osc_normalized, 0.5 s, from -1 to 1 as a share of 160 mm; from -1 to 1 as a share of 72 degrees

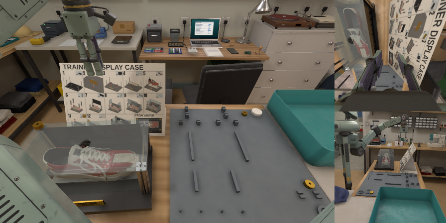R 737 -69 318, -1 0 -100, 89 -45 -1, 40. Base. Head -29 41. Camera 230 -40 534, 66 -36 -66, -48 -88 0

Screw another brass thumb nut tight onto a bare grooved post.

[0.018, -0.230, 0.001, 0.004, 0.001, 0.047, 0.33, 0.000, 0.000, 0.000, 0.000, 0.000]
